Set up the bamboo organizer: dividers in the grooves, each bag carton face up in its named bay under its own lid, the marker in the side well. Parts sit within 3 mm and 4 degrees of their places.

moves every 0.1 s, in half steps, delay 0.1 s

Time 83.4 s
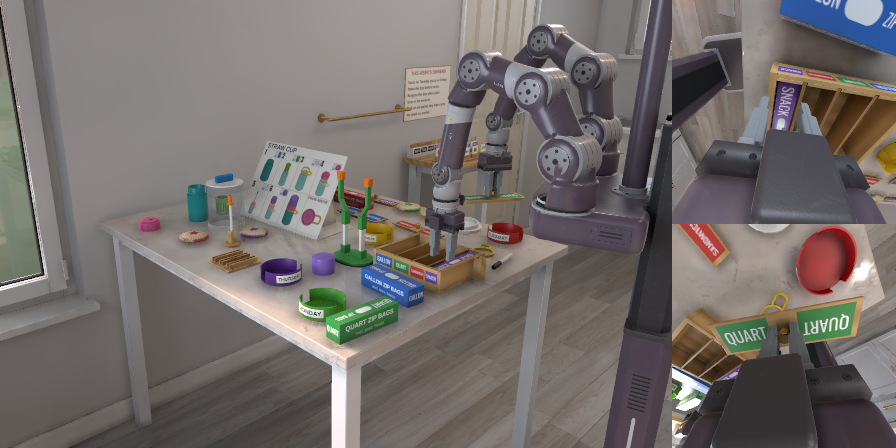C518 R627626702499600499596501528017e650508676 L574647619500600500430500572041e589523605

L430504418498502501500
R501498497 L428504419498504501500
L428504419
L428506419499502503500
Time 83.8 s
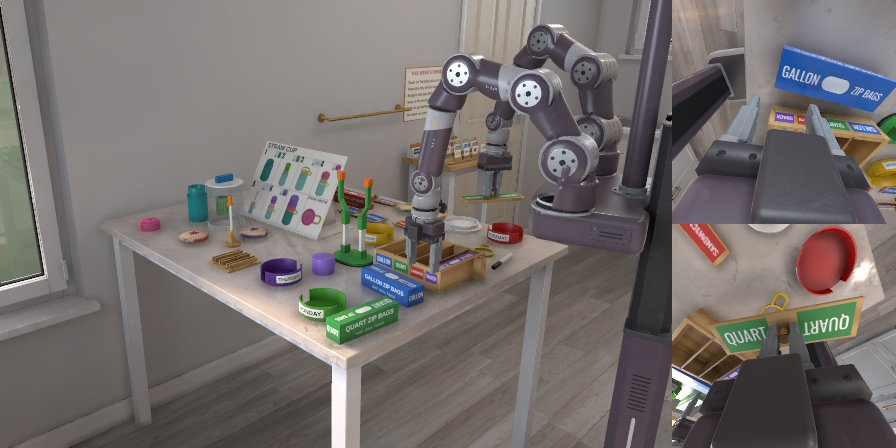C518 R627626702499600499596501528017e650508676 L559648602501600500432500573066e577524592

L428506419499502503500
L428504419
L428504417498502501500
L428504419498504501500
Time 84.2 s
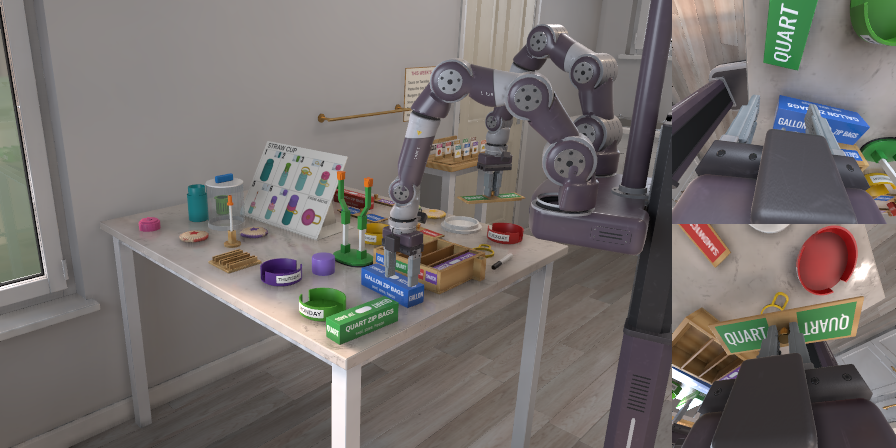C518 R627626702499600499596501528017e650508676 L543649585500600500433500574066e568527578

L430504422
L434504427499502503500
L448502441
L460502453
